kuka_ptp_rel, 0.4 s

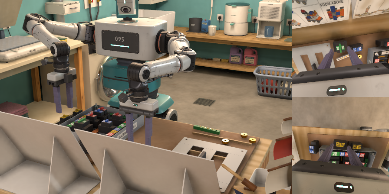R joints 109 25 -110 96 -74 77 -19, 465 -94 112, 0 0 -100, -100 8 0, 58. L joints 90 34 -84 45 -94 94 12, 616 356 111, 0 0 -100, 0 -100 0, 58. Torso joints 342. Base. Camera 1746 979 749, -83 -44 -34, -46 89 -1

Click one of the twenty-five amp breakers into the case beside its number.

R: PTP_REL {A1 -3.35, A2 -0.33, A3 -1.73, A4 0.13, A5 -3.23, A6 -3.12, A7 0.80}
